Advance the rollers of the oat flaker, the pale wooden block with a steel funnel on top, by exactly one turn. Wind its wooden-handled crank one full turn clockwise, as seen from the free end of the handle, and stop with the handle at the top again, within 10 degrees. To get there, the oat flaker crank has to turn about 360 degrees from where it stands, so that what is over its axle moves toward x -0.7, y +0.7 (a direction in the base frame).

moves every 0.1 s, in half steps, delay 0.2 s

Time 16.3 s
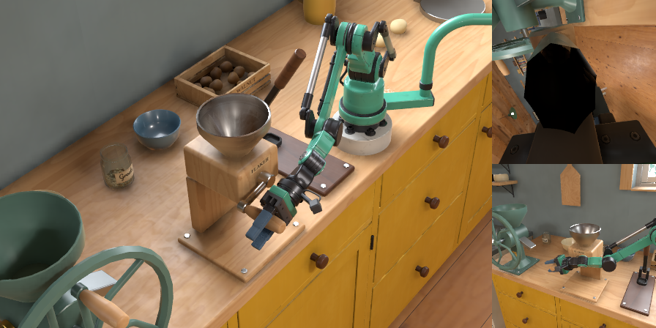C540 R491752498440537429524593528029

R525434529
R532444539
R540452545
R543466550
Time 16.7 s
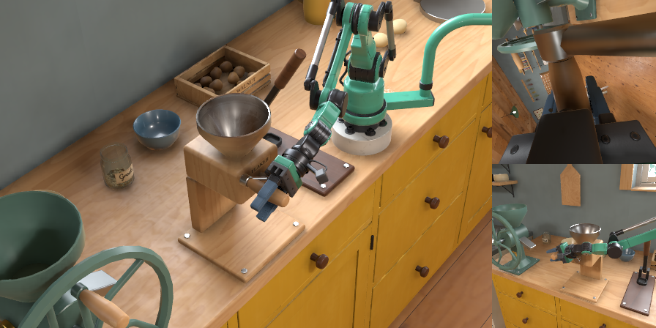C540 R495739504440537429524593529029

R543476550
R536488541
R525496529
R514500515
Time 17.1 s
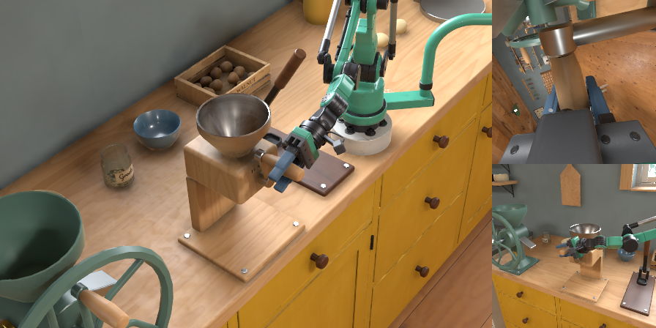C540 R503733513440537429524593529029

hold
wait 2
R500502500500500500517
hold
hold
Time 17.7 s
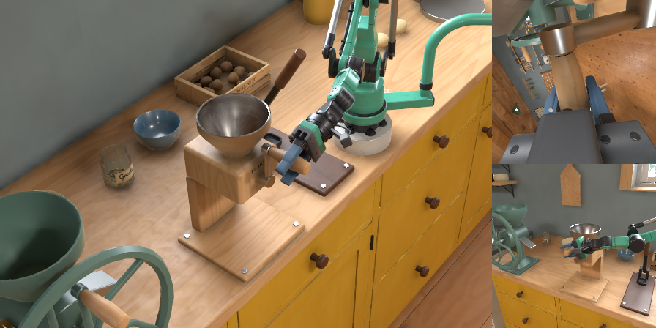C540 R505733515440537429524593529029

hold
hold
hold
R506496505500500500531
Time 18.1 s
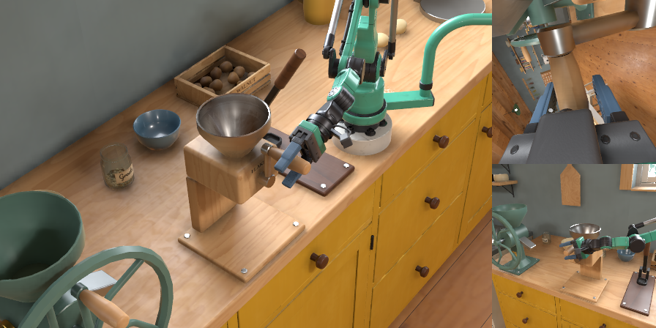C540 R505733515440537429524593529046

R515490516
R529480535
R547470555
R556464568
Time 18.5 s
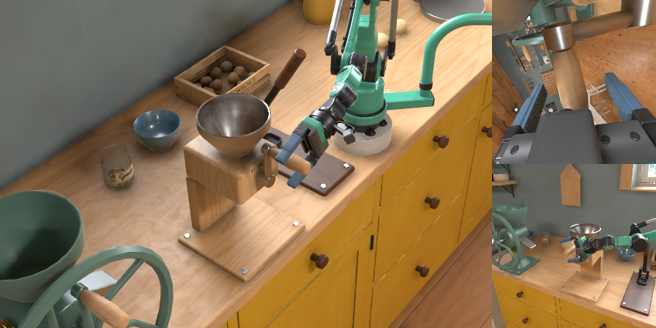C540 R508731519441537429524593529076

R559462571
R552468561
R537476545
R522486526
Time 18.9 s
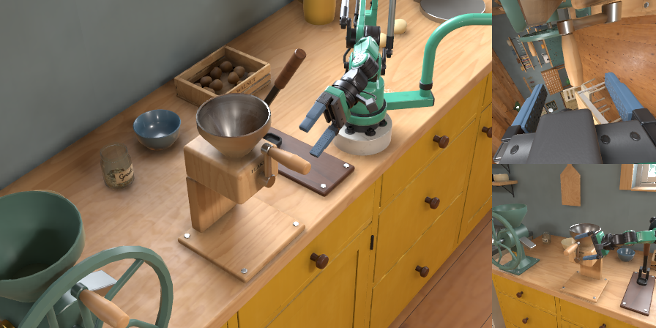C540 R520723533441537429524593529076

R508494511
hold
hold
hold
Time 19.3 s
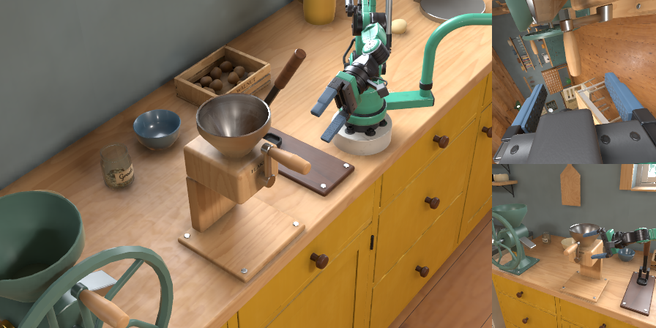C540 R523722536440537429524593529076

hold
hold
hold
hold
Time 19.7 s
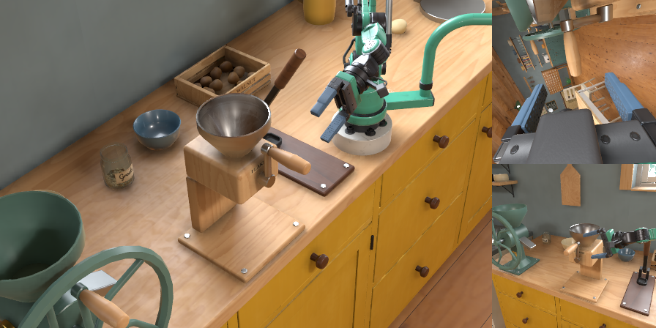C540 R523722536440537429524593529076

hold
hold
hold
hold
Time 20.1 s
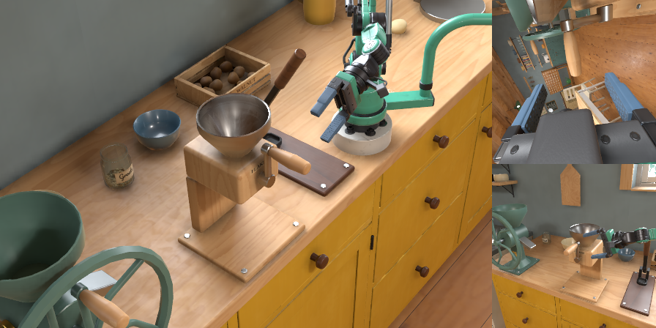C540 R523722536440537429524593529076

done
